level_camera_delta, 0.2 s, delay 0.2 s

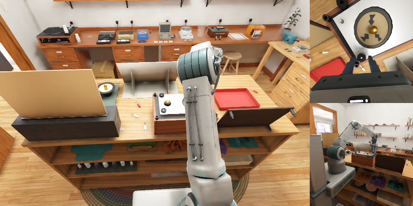R 276 555 660, 1 100 1, -95 1 32, 42. Base. Head -3 45. Camera 737, 0 70 71, 100 0 0

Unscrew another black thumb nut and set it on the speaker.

R500516499500500500500 B500500500
